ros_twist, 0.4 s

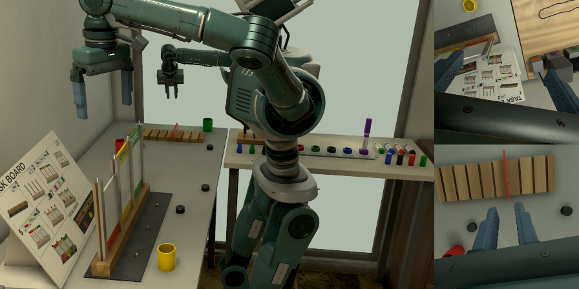R 264 -643 227, -10 -35 -93, -99 15 5, 23. L 496 355 490, 0 0 -100, 70 71 0, 110. Base. Camera 449 1257 763, -19 -91 -37, -98 19 3

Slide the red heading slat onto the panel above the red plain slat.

right_twist: {linear: {x: -0.050, y: -0.159, z: -0.209}, angular: {x: -0.03, y: -0.10, z: -0.23}}
right_gripper: {position: 0.023}
left_twist: {linear: {x: 0.000, y: 0.000, z: 0.000}, angular: {x: 0.00, y: 0.00, z: 0.00}}
left_gripper: {position: 0.110}
cmd_vel: {linear: {x: 0.000, y: 0.000}, angular: {z: 0.000}}
